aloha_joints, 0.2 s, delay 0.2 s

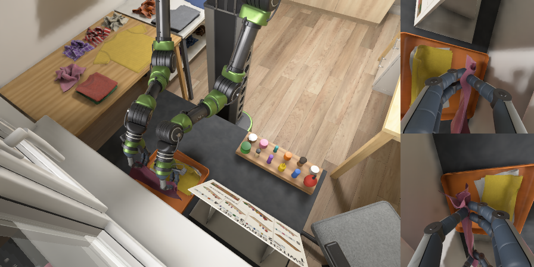R joints -26 28 76 -19 -55 -146, 698 47 157, 21 14 -97, -98 3 -21, 0, tips 0 -6 145, 12 9 148, -12 9 147. L joints -7 21 88 -23 -58 -165, 699 214 160, 21 20 -96, 96 12 24, 0, tips 0 7 145, 12 -8 147, -12 -8 146. Torso joints 623. Base. Camera 831 509 1000, -40 -34 -85, -56 83 -7
[-0.122, 0.361, 1.530, -0.395, -1.014, -2.883, 0.00, 0.000, 0.007, 0.145, 0.012, -0.008, 0.147, -0.012, -0.008, 0.146, -0.446, 0.496, 1.323, -0.330, -0.955, -2.553, 0.00, 0.000, -0.006, 0.145, 0.012, 0.009, 0.148, -0.012, 0.009, 0.147, 0.623, 0.000, 0.000, 0.000]

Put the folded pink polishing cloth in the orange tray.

[-0.129, 0.312, 1.515, -0.424, -0.957, -2.848, 0.00, 0.000, -0.004, 0.139, 0.012, 0.004, 0.142, -0.012, 0.001, 0.142, -0.457, 0.448, 1.319, -0.357, -0.905, -2.518, 0.00, 0.000, 0.008, 0.138, 0.012, -0.006, 0.142, -0.012, -0.003, 0.142, 0.623, 0.000, 0.000, 0.000]
